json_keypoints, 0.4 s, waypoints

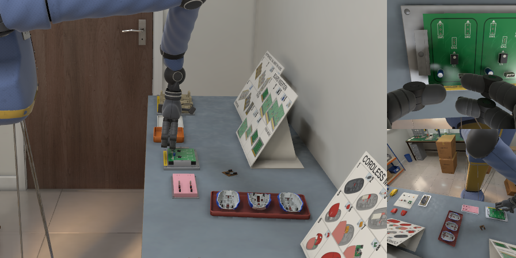R 628 155 822, -7 -4 -100, -18 -98 6, 14, tips 0 -18 159, 15 21 166, -15 16 160. Base. Camera 327 -2058 1554, 17 94 -29, 99 -17 2
{"arm": {"points": [636.5, 160.1, 942.0, 630.7, 171.7, 821.5, 624.5, 138.5, 823.4], "thumb": [0.0, -18.0, 158.8], "index": [15.2, 20.7, 166.0], "middle": [-15.2, 16.0, 160.0]}, "base": [0.0, 0.0, 0.000]}

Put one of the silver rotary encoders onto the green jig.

{"arm": {"points": [634.0, 134.4, 966.3, 636.2, 144.3, 845.7, 622.4, 115.1, 847.4], "thumb": [0.0, -18.7, 158.8], "index": [15.2, 17.2, 161.1], "middle": [-15.2, 15.8, 160.2]}, "base": [0.0, -0.1, 0.000]}
